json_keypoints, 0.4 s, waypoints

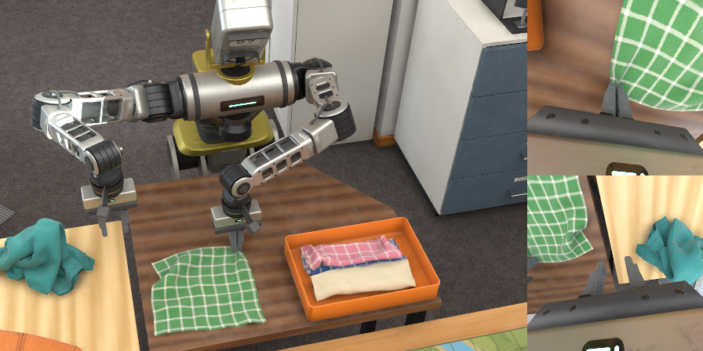R 436 -380 948, 0 0 -100, 1 -100 0, 35. L 437 -101 814, 3 -1 -100, 0 -100 1, 2. Base. Camera 1632 -407 2164, -71 22 -67, 28 96 2
{"right": {"points": [435.5, -379.7, 1068.2, 435.4, -352.3, 948.2, 435.7, -406.9, 948.2]}, "left": {"points": [433.1, -100.1, 933.7, 437.1, -112.3, 813.9, 437.1, -90.2, 813.7]}, "base": [0.0, 0.0, 0.000]}

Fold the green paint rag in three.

{"right": {"points": [433.1, -362.8, 1061.1, 432.9, -335.4, 941.1, 433.3, -390.1, 941.0]}, "left": {"points": [431.4, -95.4, 936.3, 433.6, -105.2, 816.3, 433.6, -85.2, 816.4]}, "base": [-0.1, 0.0, 0.000]}
